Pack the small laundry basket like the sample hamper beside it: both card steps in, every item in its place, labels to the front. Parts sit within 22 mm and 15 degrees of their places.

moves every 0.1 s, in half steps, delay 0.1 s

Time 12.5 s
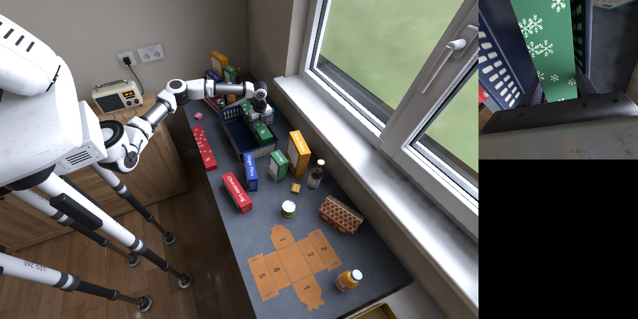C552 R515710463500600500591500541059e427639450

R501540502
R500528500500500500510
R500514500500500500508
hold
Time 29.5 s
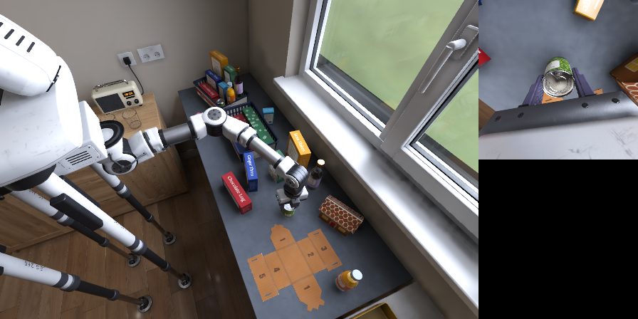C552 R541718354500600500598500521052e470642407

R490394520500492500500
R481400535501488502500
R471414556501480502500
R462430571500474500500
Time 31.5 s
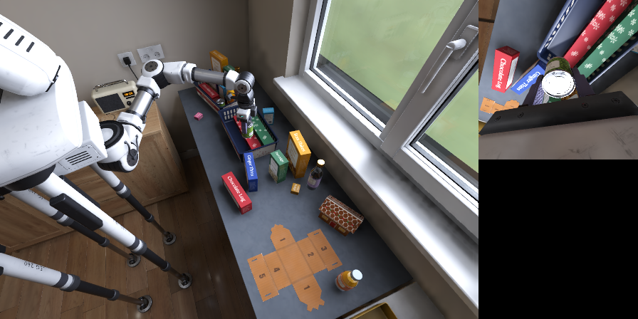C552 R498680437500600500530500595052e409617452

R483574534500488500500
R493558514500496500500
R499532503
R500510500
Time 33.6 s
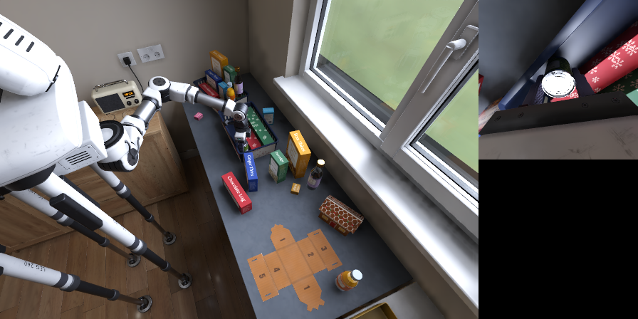C552 R492722445500600501520499598053e407637457

hold
hold
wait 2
R500480500
R500458500
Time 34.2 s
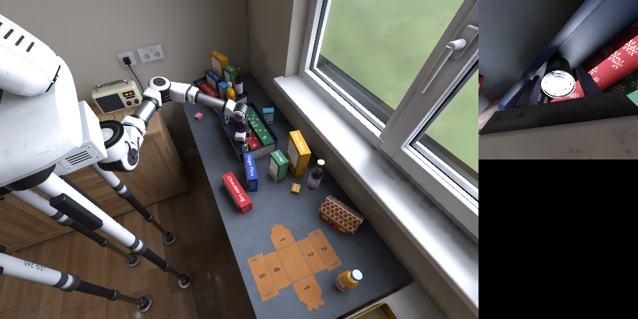C552 R492722445500600500520500598068e407638457

R499440498
R498430492500504500500
R497420475500510500500
R494418454500516500505
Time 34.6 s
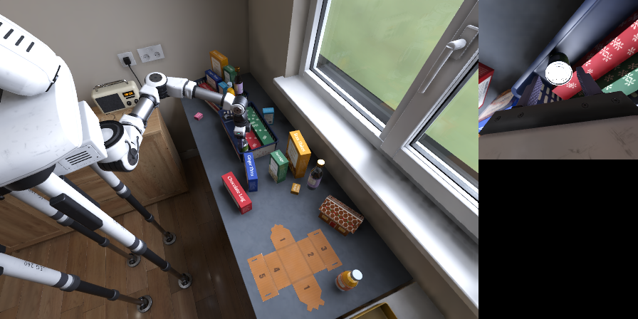C552 R492711444500600500521500598068e405631456

R492432431500524500500
R490454412498530501500
R487476402499534503500
R488488400501536502500
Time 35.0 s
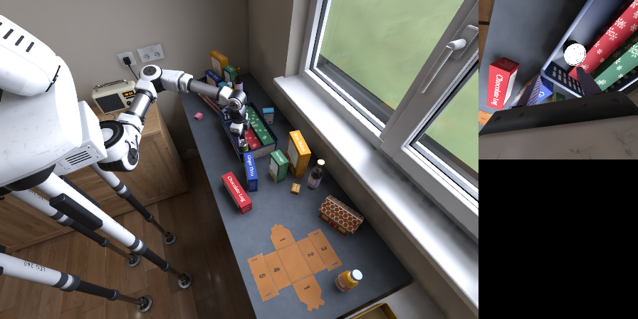C552 R491696431501600500536500593073e405623455

R487494398500536500500
R487496398498536501500
R487498398498536501500
R487498398500536500500
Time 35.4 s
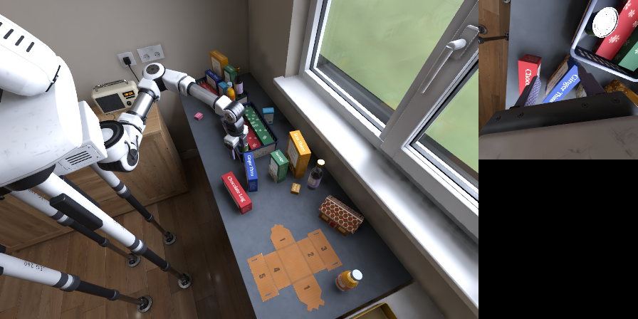C552 R488694409500600500560500580073e411621453

R488496400500536500500
R486500400498534501500
R487520407498532501500
R491540420500528500500
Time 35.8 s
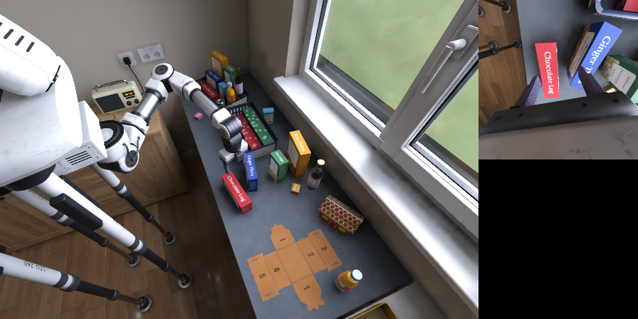C552 R485694388500600500579500562073e422620449

R494550450500518500500
R496548478498508501500
R497530495
hold
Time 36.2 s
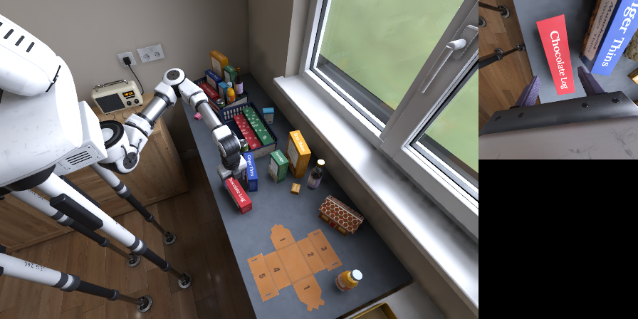C552 R484703376500600500587500550073e431625446

hold
hold
hold
R505518502
R508538503502502499500
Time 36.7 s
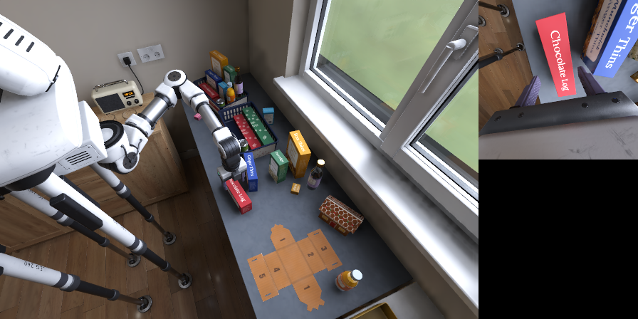C552 R484705376500600500587500550073e431625446

R506554504e510534502
R504560503500502500490
R501552502
R501536502
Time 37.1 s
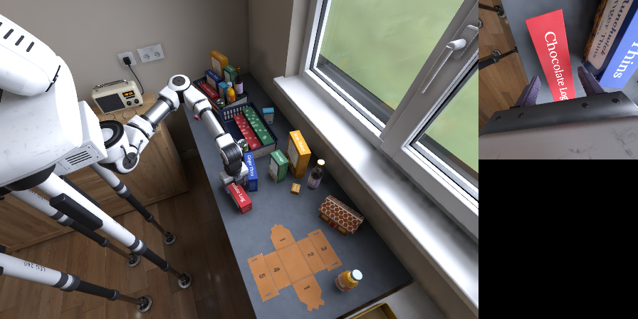C552 R485715376500600500587500549073e433632446

R500518500
hold
hold
R500498500500500500488
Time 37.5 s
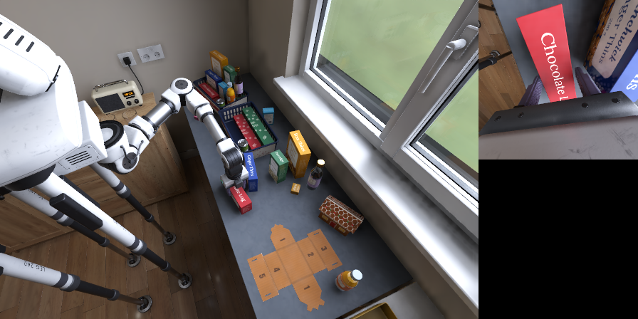C552 R485720376500600500587500549063e434634446

hold
hold
hold
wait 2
R500472500500500500494
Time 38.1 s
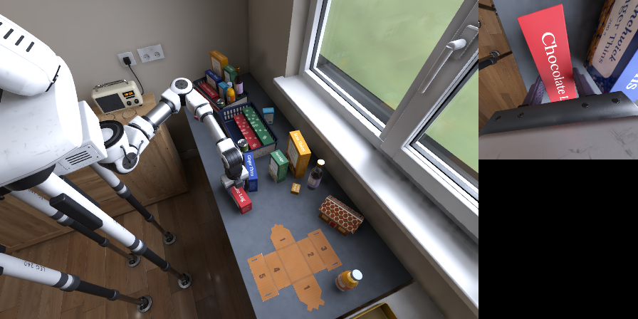C552 R485720376500600500587500549053e434634446

R500442500
R500412504
R501394511
R499392527
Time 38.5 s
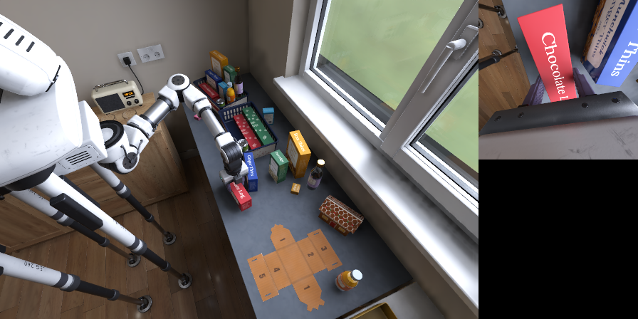C552 R485709377500600500587500549053e432628446

R496402548500502500504
R495424575500504500500
R496446595499504498500
R495470606500504500500
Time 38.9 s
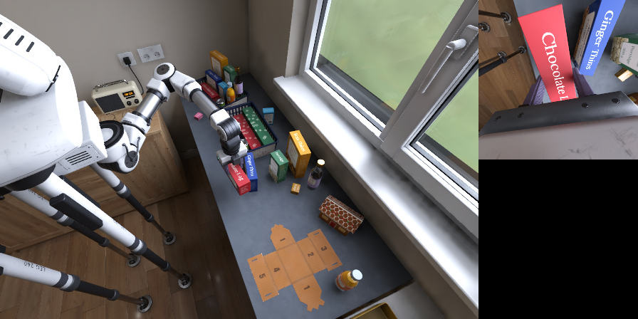C552 R484689387500600500588500548052e421619449

R493488612500504500500
R494498613500504500500
R495502615502504499500
R494502613502504499500
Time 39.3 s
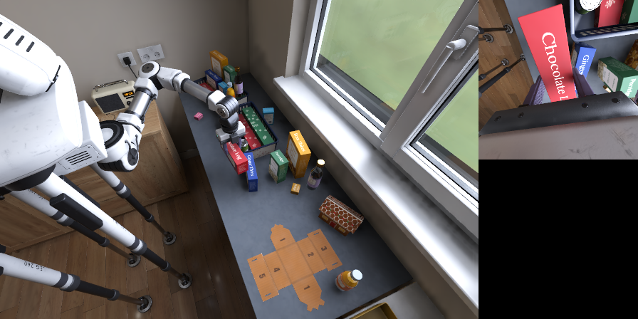C552 R483685410500600499589500545052e405620454

R494500613500504500500
R494500613500504500500
R494502613502504499500
R494502613502504499500
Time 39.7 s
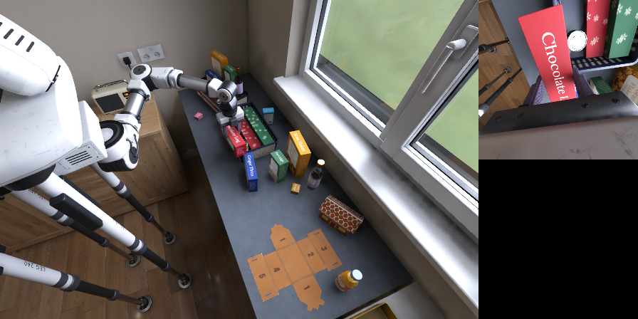C552 R482686434500600499591500542052e394623456

R494500613502504499500
R494498613502504499500
R494500613502504499500
R493502612500504500500
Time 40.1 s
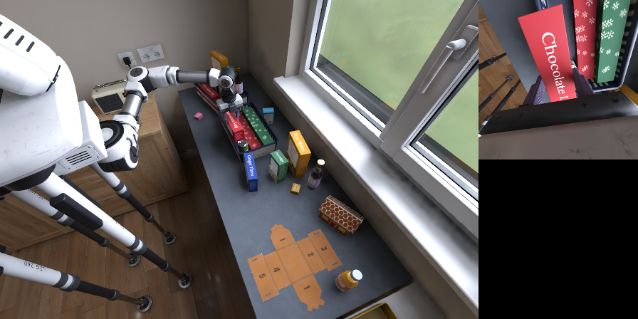C552 R480686459500600500592500539052e390626457

R495504606500504500500
R497518579
R499532545502502499500
R501524517
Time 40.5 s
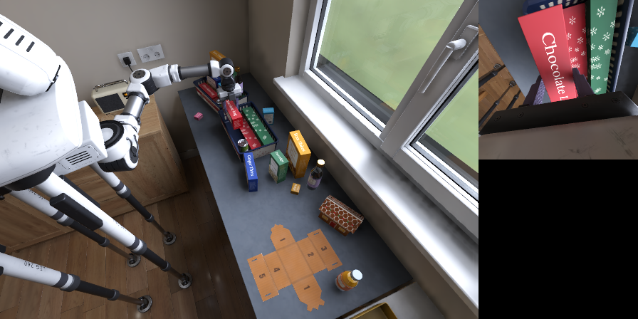C552 R479688480500600499593500537052e392629457

R500508504
hold
hold
R500520496498500505500
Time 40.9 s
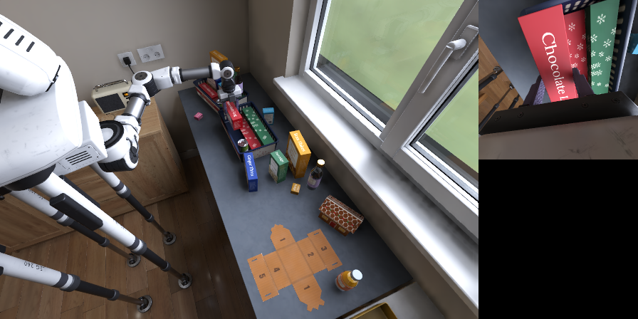C552 R479692482500600500593500536052e392631458

R501544493496500511500
R505562496495500513500
R506568499495500513500
R503570501
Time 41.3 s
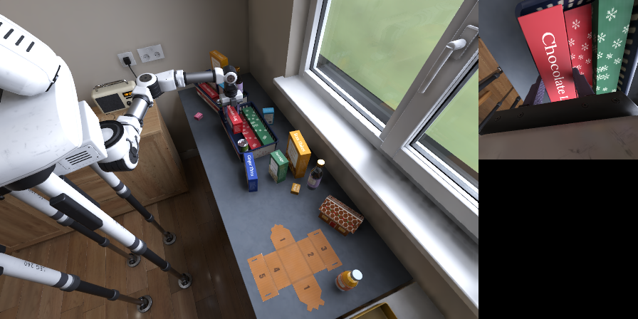C552 R479700482494600497593507536052e396635458

R501566502500500500500
R498550501504500494500
R500530500505500491500
R499520498504500489500
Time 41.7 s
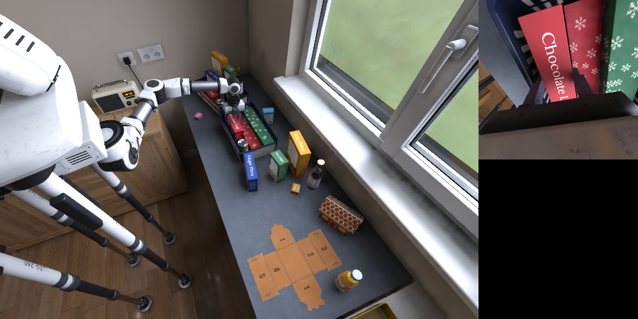C552 R479714482492600497593508536052e399641458

R499516498504500489500
R500514500503500492500
R500514500500500496510
R500508500499500498506
